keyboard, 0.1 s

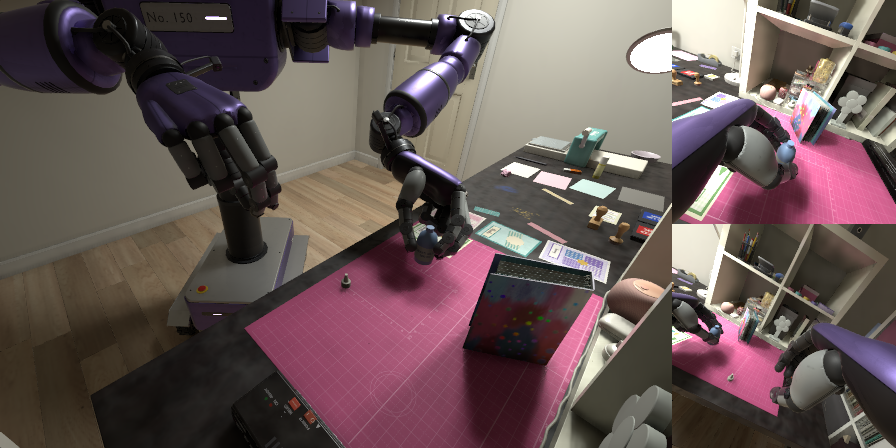R -144 262 492, 32 94 -13, 64 -31 -71, 36, tips 26 51 218, 42 113 220, 11 113 219, -18 70 116, -38 68 104. L 207 399 548, -23 61 -76, -96 1 29, 34, tips 27 -51 218, 42 -108 219, 10 -113 219, -18 -75 98, -38 -74 89. Camera 487, 1 54 84, 100 -2 0

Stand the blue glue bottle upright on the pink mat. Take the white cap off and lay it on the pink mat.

L> a2 f7 s2 x15
